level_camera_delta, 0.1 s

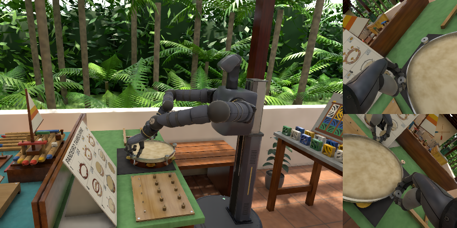R -102 515 1334, -4 100 -3, -87 -5 -50, 15, tips 14 31 124, 24 62 125, 5 61 125, -9 40 60, -21 39 55. L -168 513 1070, -5 100 1, 99 5 -16, 15, tips 16 -32 124, 24 -61 124, 6 -63 125, -9 -40 59, -21 -40 54. Base. Camera 581, 1 26 97, 100 -4 0

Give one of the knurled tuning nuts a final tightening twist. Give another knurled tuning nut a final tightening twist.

R493500499500505500485t503526490i498486495m500488495r500500498l500500499 L482501501500505500485t502474489i498511496m500514494r499499498l500499498 B500500500
